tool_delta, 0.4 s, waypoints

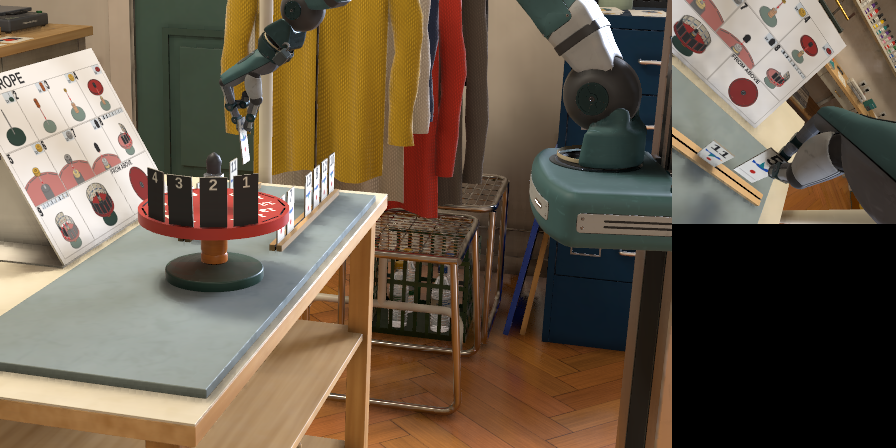R -154 394 1955, 4 99 12, -95 0 32, 0, tips 15 40 124, 16 53 126, 7 44 68. Camera 541, 1 28 96, 100 -2 0

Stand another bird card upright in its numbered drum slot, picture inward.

R557494435497502491501t501505498i501495499m500500500
